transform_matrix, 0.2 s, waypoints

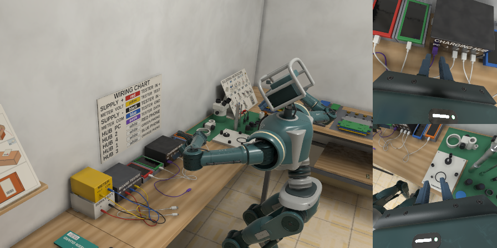R 292 -390 259, 54 39 -74, 59 -81 -1, 26. L 544 155 84, 66 -1 -75, -3 -100 -1, 22. Base. Camera -373 1605 1087, 46 -78 -43, -85 -53 4
right matrix: 0.605 0.586 0.539 0.292 0.433 -0.810 0.395 -0.390 0.668 -0.006 -0.744 0.259; gripper: 0.026
left matrix: 0.747 -0.029 0.664 0.544 -0.028 -1.000 -0.011 0.155 0.664 -0.011 -0.748 0.084; gripper: 0.022
base: 0.000 0.000 0.000

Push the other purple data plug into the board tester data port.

right matrix: 0.605 0.586 0.539 0.292 0.434 -0.810 0.395 -0.390 0.668 -0.005 -0.744 0.259
left matrix: 0.739 -0.142 0.658 0.536 -0.113 -0.990 -0.086 0.165 0.664 -0.011 -0.748 0.085
